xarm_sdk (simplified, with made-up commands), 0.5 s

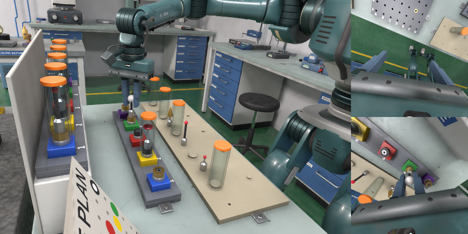R 556 -297 953, 0 0 -100, 67 -74 0, 20. L 370 251 1159, 0 0 -100, 0 -100 0, 110. Base. Camera 794 304 1213, -49 -76 -42, -86 51 8
right.set_servo_cartesian([555.8, -297.1, 953.3, 180.0, 0.2, 42.2])
right.set_gripper_position(151)
left.set_servo_cartesian([369.6, 250.9, 1159.1, 180.0, -0.1, 0.0])
left.set_gripper_position(850)
base.move(0.0, 0.0, 0.0)

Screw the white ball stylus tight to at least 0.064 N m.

right.set_servo_cartesian([555.8, -297.2, 949.1, 180.2, -0.2, 74.4])
right.set_gripper_position(267)
left.set_servo_cartesian([370.5, 250.5, 1158.9, 180.0, 0.0, 0.0])
